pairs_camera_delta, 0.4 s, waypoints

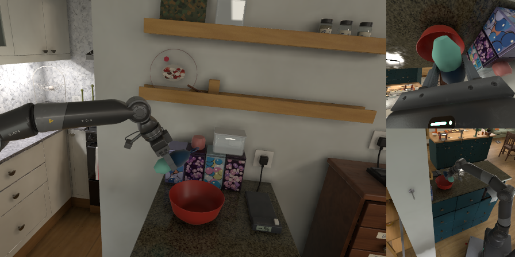R -77 119 841, 41 79 44, -31 -33 89, 55. Camera 587, 9 -94 -32

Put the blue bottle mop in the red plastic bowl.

position x=+49 y=+33 z=-8 rotation rx=+0.3 ry=-0.1 rz=+0.3 grip=-10
